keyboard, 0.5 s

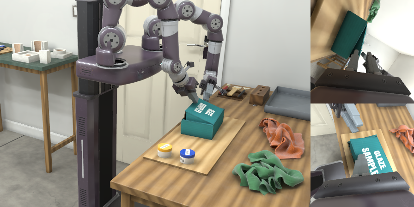R 200 531 1547, 53 75 38, 79 -29 -54, 0. L 270 549 1652, -18 18 -97, 28 -93 -22, 25. Base. Camera 660, 2 34 94, 100 -4 0

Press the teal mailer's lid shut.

L> d4 r1 w6
